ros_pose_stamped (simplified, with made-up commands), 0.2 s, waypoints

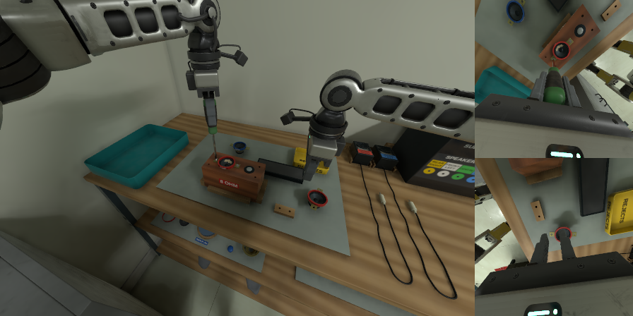R 425 -186 995, 0 -1 -100, 94 -35 1, 22. L 524 73 1102, 1 0 -100, -99 -17 -1, 29. Base. Head 0 40. Camera 124 1 1294, 77 1 -64, 1 -100 0
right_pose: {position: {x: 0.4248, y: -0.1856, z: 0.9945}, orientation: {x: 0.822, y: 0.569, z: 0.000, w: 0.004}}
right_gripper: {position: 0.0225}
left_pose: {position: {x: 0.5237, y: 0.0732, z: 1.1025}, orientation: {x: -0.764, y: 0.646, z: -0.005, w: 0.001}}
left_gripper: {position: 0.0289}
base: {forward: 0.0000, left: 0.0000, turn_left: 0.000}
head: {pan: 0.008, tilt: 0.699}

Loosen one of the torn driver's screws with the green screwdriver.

right_pose: {position: {x: 0.4252, y: -0.1857, z: 0.9950}, orientation: {x: 0.822, y: 0.569, z: 0.000, w: 0.004}}
left_pose: {position: {x: 0.5239, y: 0.0732, z: 1.0975}, orientation: {x: -0.907, y: 0.422, z: 0.002, w: -0.003}}
left_gripper: {position: 0.0000}
